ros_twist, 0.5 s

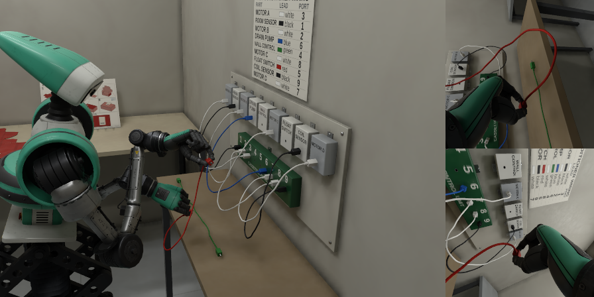R 458 -158 1080, 44 -77 -47, 79 8 61, 2, tips 15 34 124, 16 58 126, 7 46 63, -10 43 56, -22 42 51. L 419 -36 850, 69 28 -67, -46 88 -10, 2, tips 14 -34 125, 16 -57 126, 7 -45 63, -10 -43 56, -22 -42 51. Base. Camera 143 -1232 1522, 30 89 -34, 95 -32 1

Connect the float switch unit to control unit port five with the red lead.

right_twist: {linear: {x: 0.107, y: -0.001, z: 0.062}, angular: {x: -0.09, y: 0.08, z: 0.68}}
right_gripper: {position: 0.000}
right_thumb: {thumb_x: 0.000, thumb_y: 0.000, thumb_z: 0.000}
right_index: {index_x: 0.000, index_y: 0.000, index_z: 0.000}
right_middle: {middle_x: 0.000, middle_y: 0.000, middle_z: 0.000}
right_ring: {ring_x: 0.000, ring_y: 0.000, ring_z: 0.000}
right_little: {little_x: 0.000, little_y: 0.000, little_z: 0.000}
left_twist: {linear: {x: 0.027, y: -0.004, z: 0.109}, angular: {x: -0.33, y: 0.00, z: -0.38}}
left_gripper: {position: 0.000}
left_thumb: {thumb_x: 0.001, thumb_y: 0.004, thumb_z: 0.002}
left_index: {index_x: -0.002, index_y: -0.004, index_z: 0.004}
left_middle: {middle_x: 0.000, middle_y: 0.000, middle_z: 0.000}
left_ring: {ring_x: 0.000, ring_y: 0.000, ring_z: 0.000}
left_little: {little_x: 0.000, little_y: 0.000, little_z: 0.000}
cmd_vel: {linear: {x: 0.000, y: 0.000}, angular: {z: 0.000}}
